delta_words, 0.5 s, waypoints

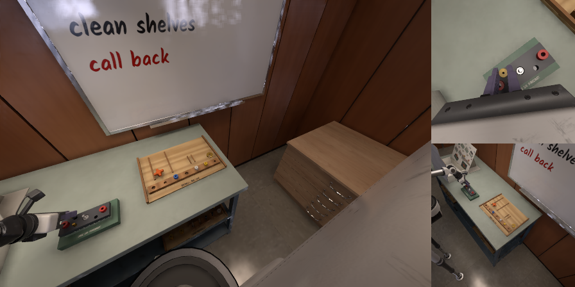R -531 539 210, -3 82 57, 100 0 6, 18. Base. Camera 634, 0 68 74, 100 0 0

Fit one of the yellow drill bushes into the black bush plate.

R down 13 close 18
